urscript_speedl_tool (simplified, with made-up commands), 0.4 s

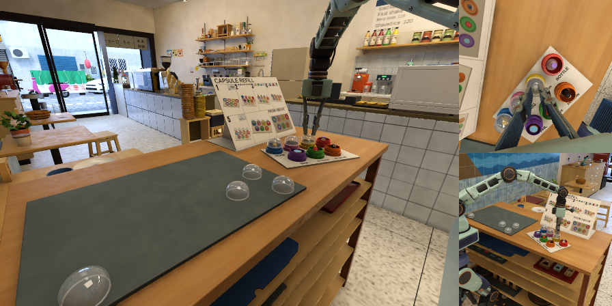R 310 191 779, 0 100 1, 96 0 -28, 18. Base. Camera 272, 0 35 94, 100 -1 0

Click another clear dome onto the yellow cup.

speedl(in_tool([0.000, 0.000, 0.042, 0.00, 0.00, 0.00]), a=5)
rq_move(222)
set_base([0.000, 0.000, 0.000])
